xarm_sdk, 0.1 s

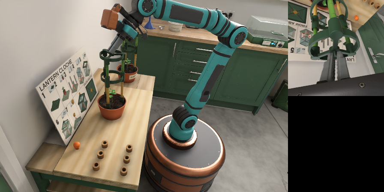R 503 276 369, 48 39 -79, -63 78 0, 6. Camera 282 994 675, 7 -81 -58, -98 -15 10
arm.set_servo_cartesian([503.3, 275.9, 369.1, 179.9, 38.2, -141.3])
arm.set_gripper_position(50)

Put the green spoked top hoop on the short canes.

arm.set_servo_cartesian([503.4, 275.3, 368.1, 179.4, 37.8, -141.7])
arm.set_gripper_position(220)
